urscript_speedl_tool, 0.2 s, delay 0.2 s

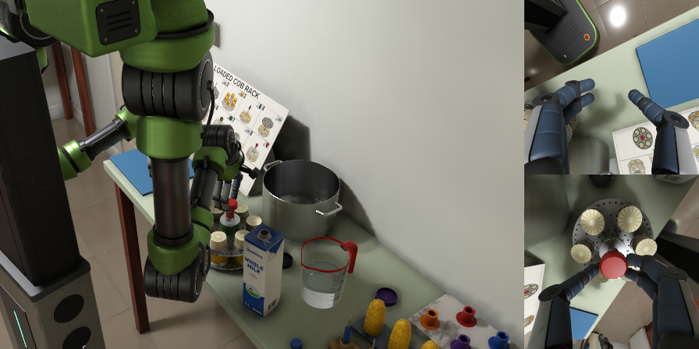R -57 876 1134, 0 100 0, -39 0 -92, 36, tips 0 -26 145, 12 28 146, -12 25 147. L -273 897 1309, 0 100 0, -11 0 99, 48, tips 0 33 145, 12 -32 146, -12 -32 147. Base. Camera 1902, 2 57 82, 100 -3 0

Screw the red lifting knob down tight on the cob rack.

speedl(in_tool([0.000, -0.002, 0.000, 0.00, -0.01, 1.50]), a=5) # right
rq_move(224) # right
set_thumb([0.000, 0.016, -0.009]) # right
set_index([0.000, -0.016, -0.008]) # right
set_middle([0.000, -0.016, -0.007]) # right
speedl(in_tool([-0.001, 0.001, 0.001, 0.00, 0.00, 0.00]), a=5) # left
rq_move(158) # left
set_thumb([0.000, 0.000, 0.000]) # left
set_index([0.000, 0.000, 0.000]) # left
set_middle([0.000, 0.000, 0.000]) # left
set_base([0.000, 0.000, 0.00])
